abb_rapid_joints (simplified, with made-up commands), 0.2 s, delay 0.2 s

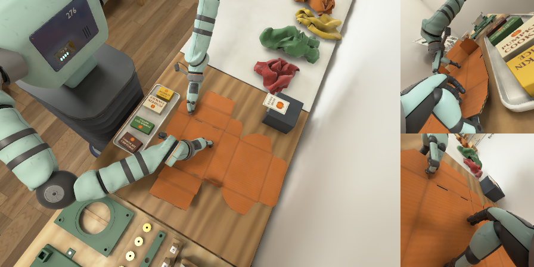R joints 59 34 -65 85 76 -51 15, 517 -20 13, 3 3 -100, 54 84 4, 81, tips 14 -11 102, 18 88 105, 4 90 106. L joints 85 59 -123 113 124 15 -51, 403 125 4, 9 -19 -98, -43 88 -21, 28, tips 14 -11 90, 13 -68 91, 5 -37 62. Torso joints 292. Base. Camera 608 -256 780, -14 36 -92, 87 48 6
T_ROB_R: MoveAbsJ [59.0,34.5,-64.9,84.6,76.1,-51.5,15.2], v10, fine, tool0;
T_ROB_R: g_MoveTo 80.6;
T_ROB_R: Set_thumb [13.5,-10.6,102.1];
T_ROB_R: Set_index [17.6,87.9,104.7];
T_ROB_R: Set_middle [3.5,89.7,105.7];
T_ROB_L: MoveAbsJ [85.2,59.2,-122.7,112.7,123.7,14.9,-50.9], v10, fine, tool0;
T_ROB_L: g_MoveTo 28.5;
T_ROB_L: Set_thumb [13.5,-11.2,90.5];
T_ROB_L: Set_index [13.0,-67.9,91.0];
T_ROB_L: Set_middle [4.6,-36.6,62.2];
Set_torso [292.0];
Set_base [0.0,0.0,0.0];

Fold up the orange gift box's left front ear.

T_ROB_R: MoveAbsJ [58.4,33.9,-65.1,83.6,75.7,-50.6,14.6], v20, fine, tool0;
T_ROB_R: g_MoveTo 72.1;
T_ROB_R: Set_thumb [17.3,-5.9,103.1];
T_ROB_R: Set_index [17.7,89.1,104.6];
T_ROB_R: Set_middle [3.7,84.7,107.1];
T_ROB_L: MoveAbsJ [85.5,58.1,-122.9,112.1,124.2,15.3,-50.8], v30, fine, tool0;
T_ROB_L: g_MoveTo 29.1;
T_ROB_L: Set_thumb [13.0,-10.5,90.5];
T_ROB_L: Set_index [13.0,-68.0,91.0];
T_ROB_L: Set_middle [4.6,-36.6,62.3];
Set_base [0.0,-0.1,0.0];
